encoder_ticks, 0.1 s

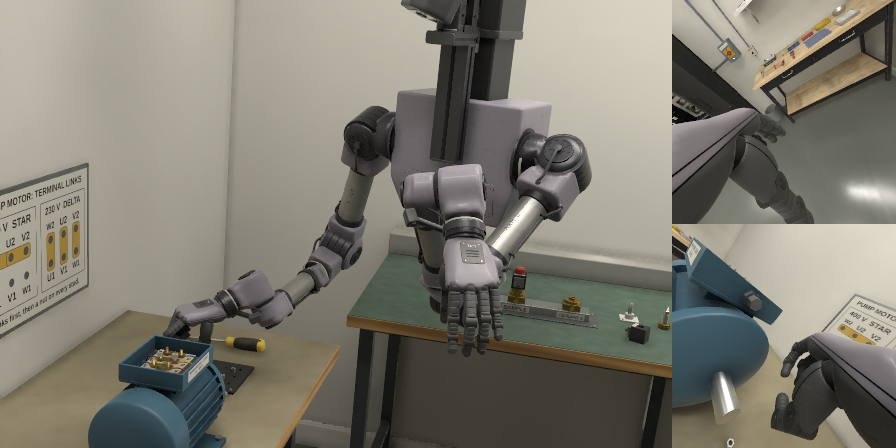R joints -21 20 100 -40 -31 67, 429 -429 126, 40 -21 -89, 81 -38 45, 11, tips 15 28 108, 22 65 109, 5 44 74, -11 40 66, -27 37 59. L joints 42 -13 102 -36 -110 20, 564 263 422, 0 0 -100, -80 -61 0, 96, tips 15 12 123, 26 -105 124, 5 -106 125, -16 -106 122, -40 -102 103. Torso joints 542. Base. Camera 1650 746 883, -81 -53 -26, -56 83 7
1805,2272,3189,1598,1691,2810,11,15,28,108,22,65,109,5,44,74,-11,40,66,-27,37,59,2522,1902,3208,1635,801,2278,96,15,12,123,26,-105,124,5,-106,125,-16,-106,122,-40,-102,103,542,0,0,2048

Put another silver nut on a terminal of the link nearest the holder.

1838,2263,3179,1773,1620,2662,11,15,28,108,22,65,109,5,44,73,-12,40,65,-27,38,59,2522,1902,3208,1635,800,2278,96,15,12,123,26,-105,124,5,-106,125,-16,-106,122,-40,-102,103,542,0,0,2048
